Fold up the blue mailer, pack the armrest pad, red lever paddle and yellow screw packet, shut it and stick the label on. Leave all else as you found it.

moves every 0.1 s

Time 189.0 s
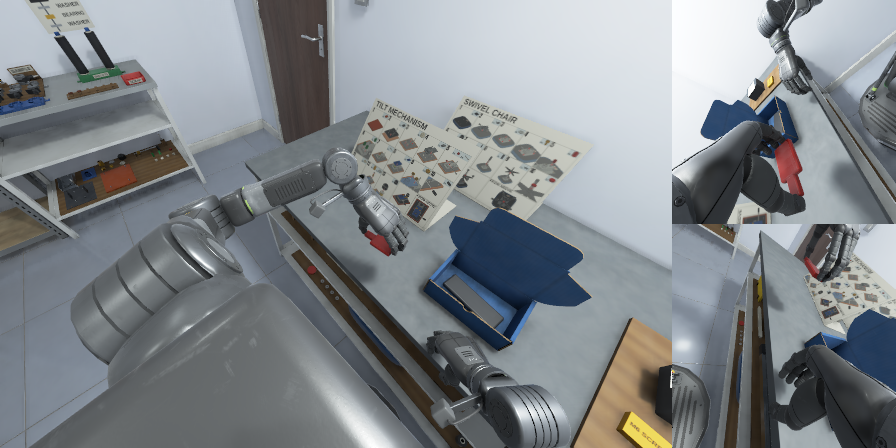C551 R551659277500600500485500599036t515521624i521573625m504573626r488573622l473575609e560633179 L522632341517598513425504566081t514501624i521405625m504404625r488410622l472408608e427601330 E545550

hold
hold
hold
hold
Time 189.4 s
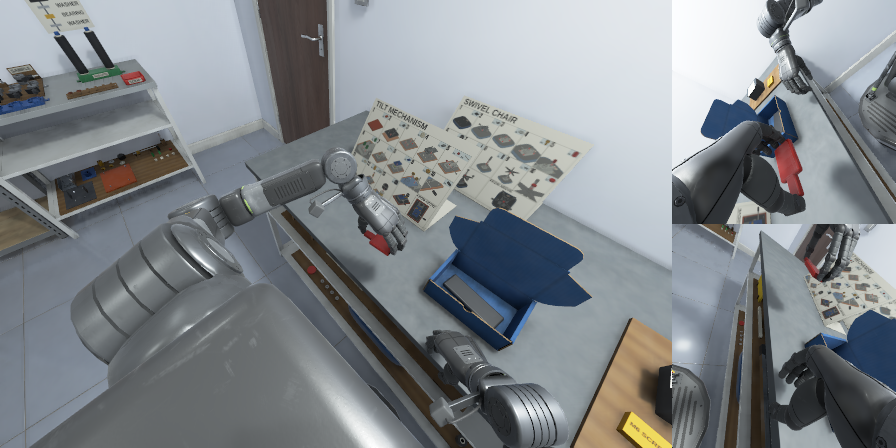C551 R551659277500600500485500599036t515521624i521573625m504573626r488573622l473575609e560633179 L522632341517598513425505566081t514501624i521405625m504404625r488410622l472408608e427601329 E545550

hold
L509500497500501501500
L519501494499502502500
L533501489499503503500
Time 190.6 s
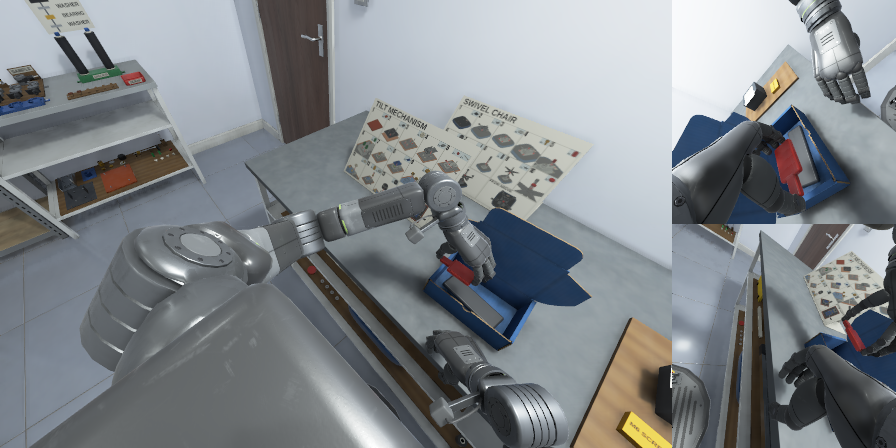C551 R551659277500600500485500599036t515521624i521573625m504573626r488573622l473575609e560633180 L571639324514598510431502572081t514501624i521405625m504404625r488410622l472408608e474611329 E545550

L545518486501501497500
L534515489501500497500
L521509494
L509504497500500498500
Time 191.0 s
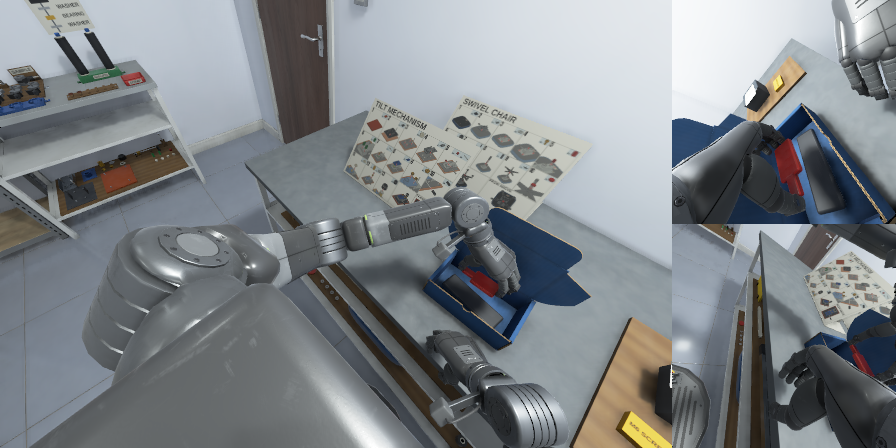C551 R550659277500600500485500599036t515521624i521573625m504573626r488573622l473575609e559633180 L584645320517598511431503572081t514501624i521405625m504404625r488410622l472408608e487611324 E545550

L502501499
hold
hold
hold
L500499500
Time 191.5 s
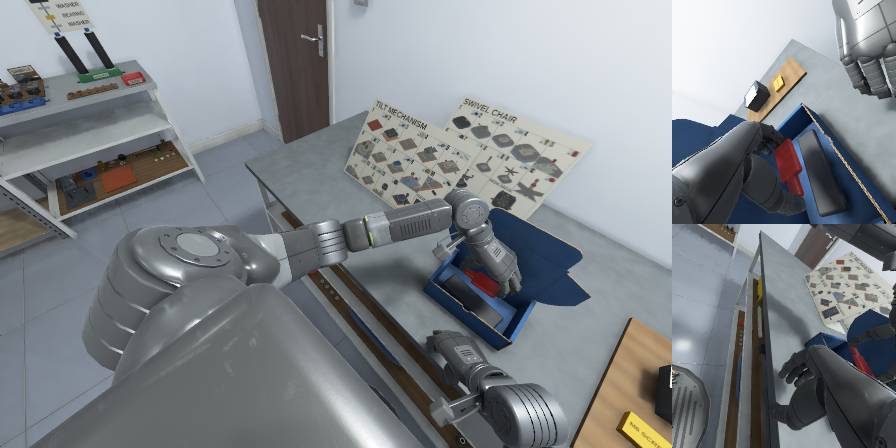C551 R551659277500600500485500599036t515521624i521573625m504573626r488573622l473575609e560633180 L585645320518598511431504573081t514501624i521405625m504404625r488410622l472408608e487611323 E545550

L500503500
L499510501
L498520501
L499529500
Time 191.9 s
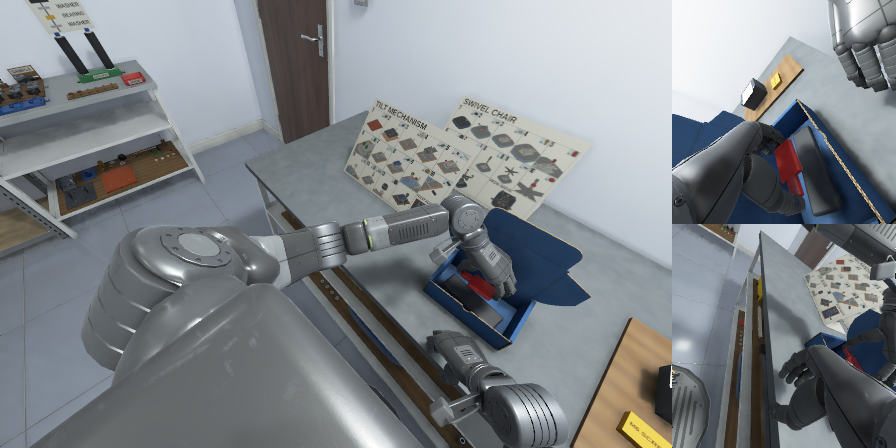C551 R551660277500600500485500599036t515521624i521573625m504573626r488573622l473575609e560633180 L584651321518598511431504573081t514501624i521405625m504404625r488410622l472408608e487612322 E545550

L499533500
L499530499
L500521499
L500512500
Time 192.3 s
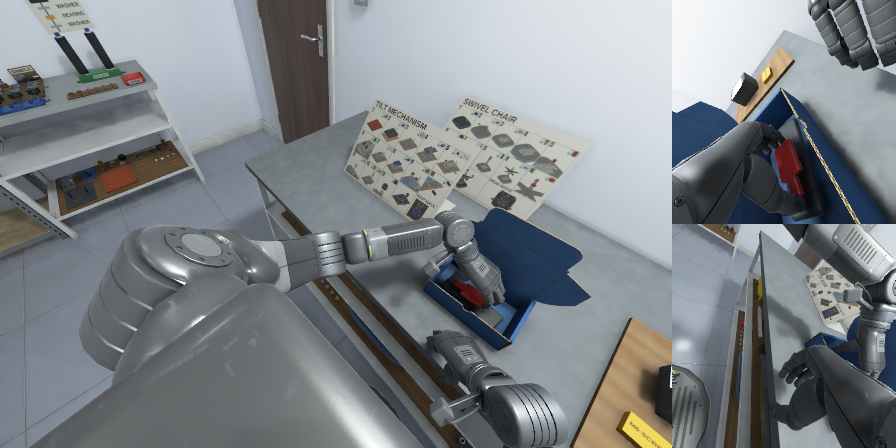C551 R551659277500600500485500599036t515521624i521573625m504573626r488573622l473575609e560633180 L584663320518598511431504573081t514501624i521405625m504404625r488410622l472408608e486615319 E545550

L500505500
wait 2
L499500500
hold
L499500500
L498501501
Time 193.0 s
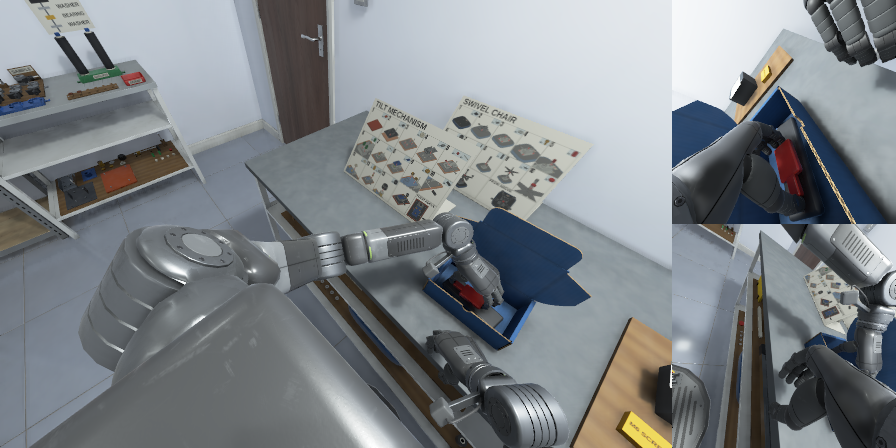C551 R551659277500600500485500599036t515521624i521573625m504573626r488573622l473575609e560633180 L584664320518598511431504573081t514501624i521405625m504404625r488410622l472408608e486616319 E545550

hold
hold
hold
E494500
E474498
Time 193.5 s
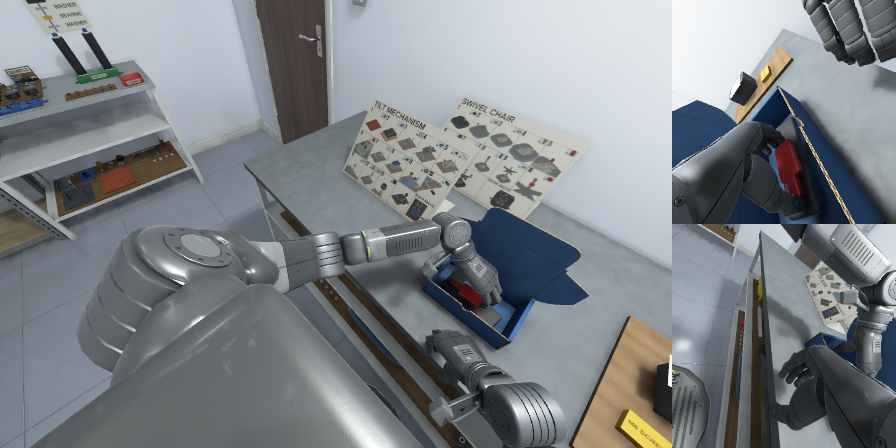C551 R550659278500600500484500599036t515521624i521573625m504573626r488573622l473575609e560633181 L583664322518598512430504572081t513501624i521405625m504404625r488410622l472408608e485616319 E545550

E443495
E409493
E382491
E365489
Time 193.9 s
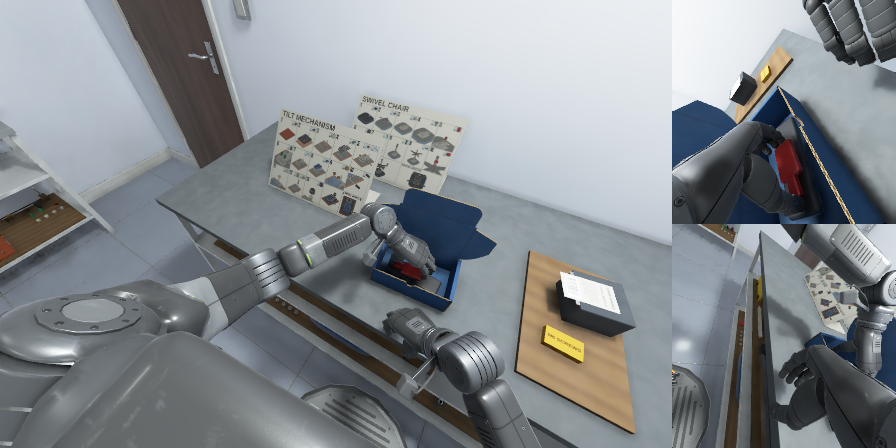C549 R526660295500600500446500584036t515521624i521573625m504573626r488573622l473575609e573634209 L539665348512598518408504539081t513501624i521405625m504404625r488410622l472408608e450616307 E522548

E362489
E373490
E395492
Lt503486501i500510501m499505500 E429494
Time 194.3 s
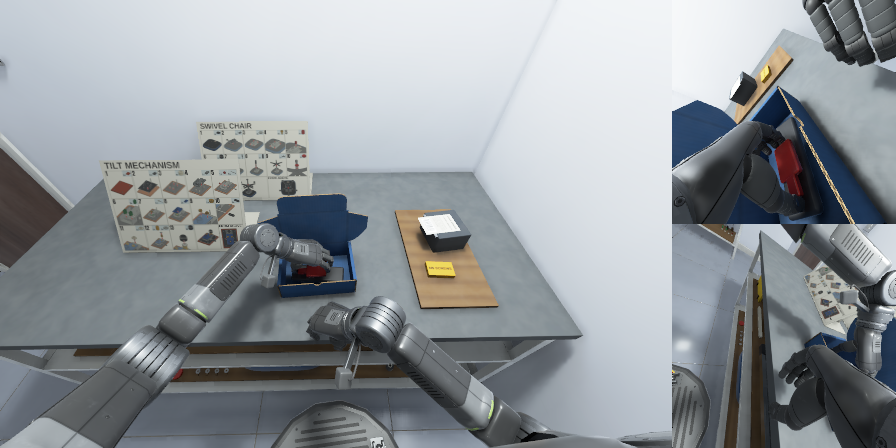C546 R487661301500600500411500545036t515521624i521573625m504573626r488573622l473575609e572635251 L471665353501598521401504487081t513501624i521405625m504404625r488410622l472408608e416617273 E491545

hold
hold
hold
hold
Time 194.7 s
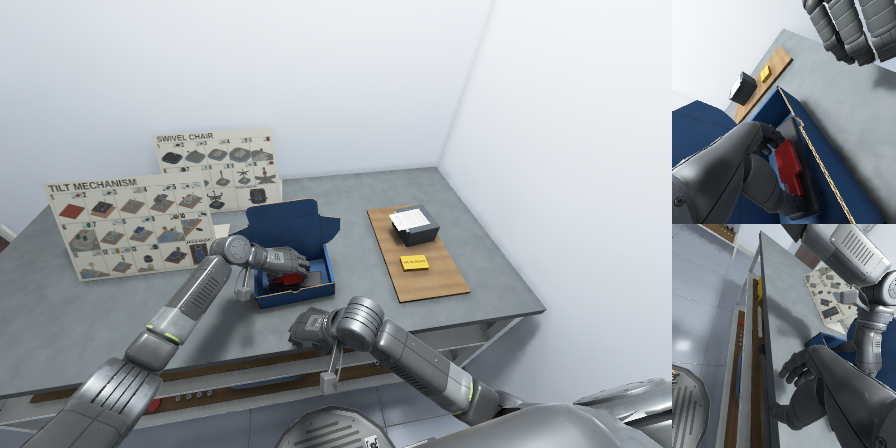C546 R481661300500600500407500537036t515521624i521573625m504573626r488573622l473575609e569635258 L460666350499598521403504478081t514501624i521405625m503404625r488410622l472408608e412617265 E486545

hold
hold
hold
R507497505500501501500t500495500i500504501m500505500r500505500l499505500 Lt501493501i500505501m500502501
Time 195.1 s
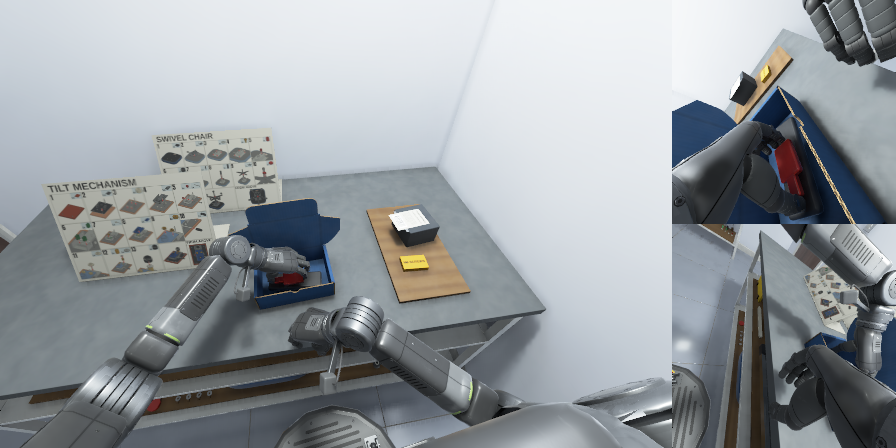C546 R481661300500600500407500537037t515521624i521573625m504573626r488573622l473575609e569635258 L460666350499598521403504478081t514501624i521405625m503404625r488410622l472408608e412617265 E486545

R516494511500503501500t500489500i500510501m500511500r500511500l500509500 Lt499500500i500500501m500500501
R530490520499507502500t500486500i500513500m500514500r500514500l500512500 Lt500501500i500499500m500499500r500499500l500499500
R541487528499510503500r500510500 L500500500t500502500i500499500m500498499r500498500
R548486533499512503500 L500496500t500502500i500498499m500498499r500497500l500497499
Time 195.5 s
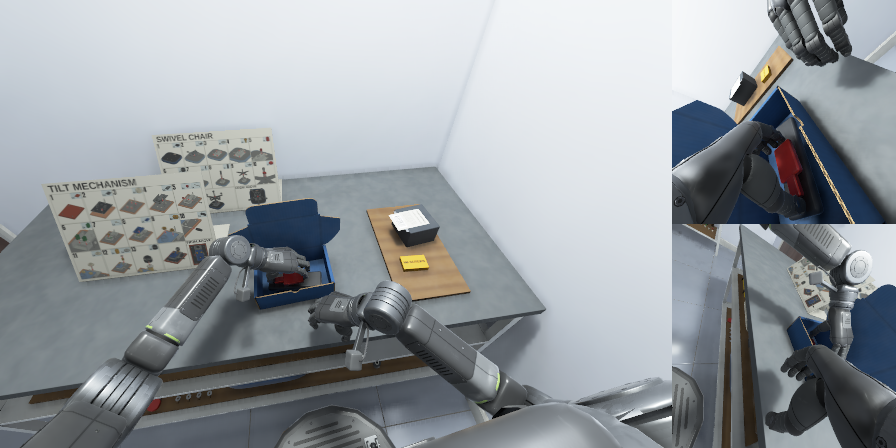C546 R495657309496600499412497548064t515508625i521586625m504587626r488587622l473588609e579632258 L460666350499598521403504478086t514503624i521403626m503402625r488409622l472407608e412617265 E486545

R550487535499513503500r500501500l500502500 L500489500t500503500i500497500m500497500r500496500l500497499
R551489537499514503500l500502500 L499476500t501507499i500496500m500494500r500488500l500492496
R550491537499516502500e524487498 L499466499l500492496
R550492539499518501500e517489498 L498459496500498499500t501504500i500496500l500493496
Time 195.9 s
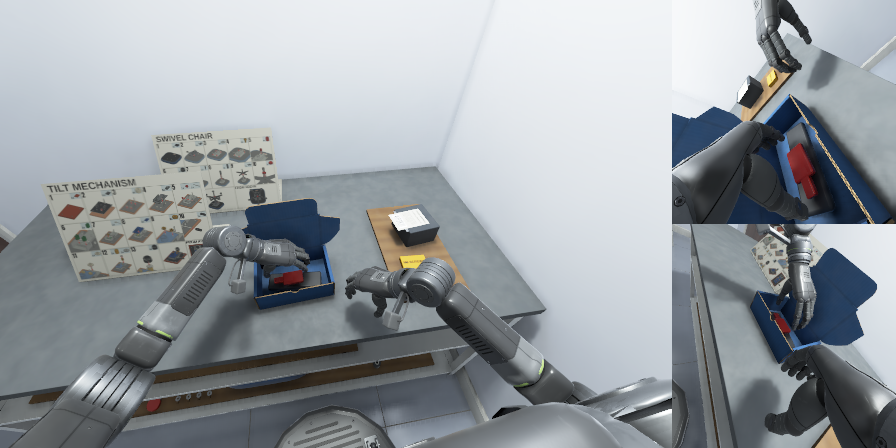C546 R516653325492600499425495566065t515506624i521587625m504587626r488588622l473589609e591625258 L460655350499598521403504478096t515510623i521399625m503397625r488397622l473401605e410616266 E486545

R549493540498519500500e513491501 L495457491500496497500m501499500
R548495540498520499500 L486459482499490493500
R546496541499522499500 L478466473498485490500r500499500
R545494542499524497500 L466474470497479489500
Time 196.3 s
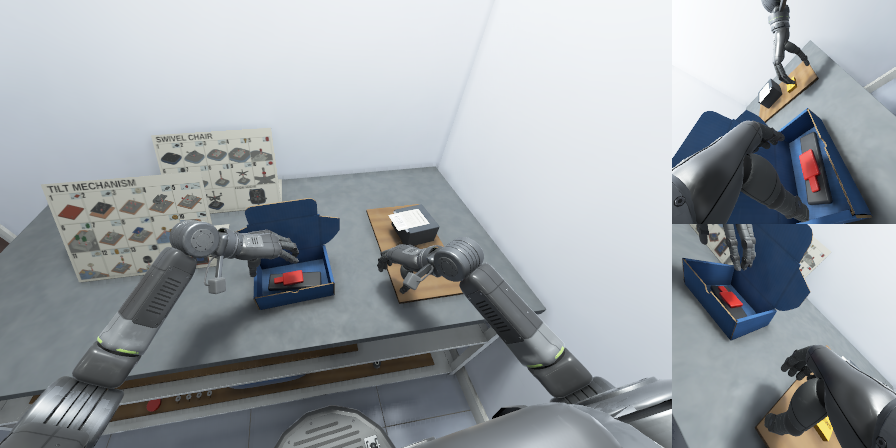C546 R534651341491600499445496583065t515506624i521587625m504587626r488588622l473589609e595622260 L455641343505598521407512465096t515510624i521398625m504396625r488396622l473400605e401616259 E486545

R544493543499525496500 L456483471495475489500
R540491543500524495500 L449493475493472491500e477507455
R536490540501523495500 L446500480492471493500
R527491531500518495500 L444505484492471496500
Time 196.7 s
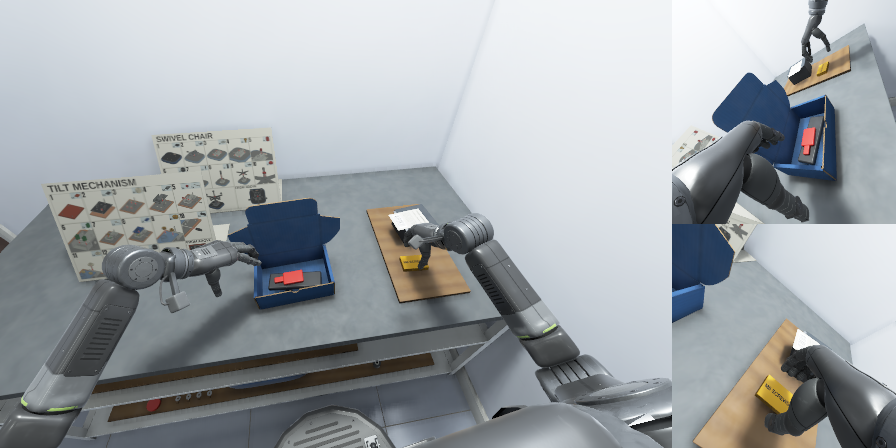C546 R554647361497600500481500598065t515506624i521587625m504587626r488588622l473589609e593621268 L432637331511598515435518427096t515510624i521398625m504396625r488395622l473400605e391618240 E486545

R517493520500512496500 L444506486491471498500
R507496510 L445504485491471500500
R502498503501502499500 L445501484491470502500
L449497483492472504500
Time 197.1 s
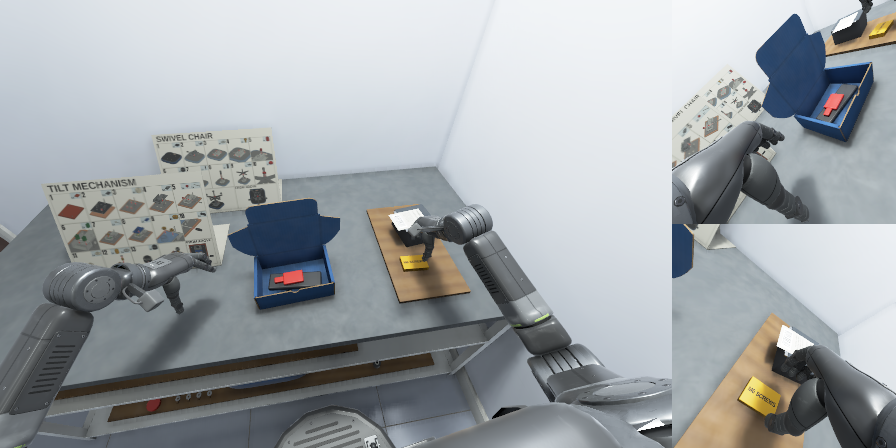C546 R557646364500600500488500599065t515506624i521587625m504587626r488588622l473589609e592621273 L409638325506600506472507404096t515510624i521398625m504396625r488395622l473400605e384616228 E486545

L453494483493474505500e492494485
L465493487495480504500
L479495491497487503500
L490497496498494502500
